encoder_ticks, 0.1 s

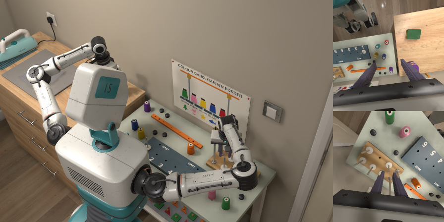R joints 108 57 -113 102 94 -71 21, 499 -288 132, 16 7 -99, -39 92 0, 30. L joints 125 58 -100 100 109 -103 34, 442 310 326, 9 -1 -100, 14 99 0, 90. Torso joints 364. Base. Camera -547 -761 1554, 57 43 -70, 56 -83 -6
3274,2696,758,3212,3120,1244,2284,30,3474,2709,911,3181,3289,880,2439,90,364,0,0,2048

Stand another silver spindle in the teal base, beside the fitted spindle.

3270,2696,757,3215,3112,1249,2289,30,3474,2709,911,3180,3289,880,2439,90,364,0,0,2048
